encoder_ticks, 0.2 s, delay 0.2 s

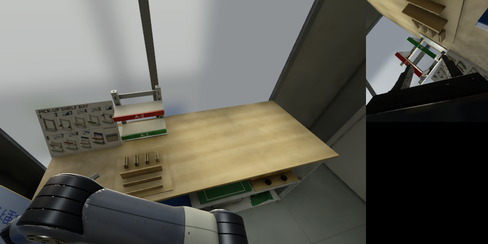R joints -68 65 62 -60 92 73, 426 387 179, 68 -63 -38, 12 60 -79, 67. Torso joints 578. Base. Camera 19 128 782, 70 -25 -67, -33 -94 0
1277,2783,2753,1366,3096,2875,67,578,0,0,2048

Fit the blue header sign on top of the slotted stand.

1166,2886,2771,1224,3048,2770,67,578,0,0,2048
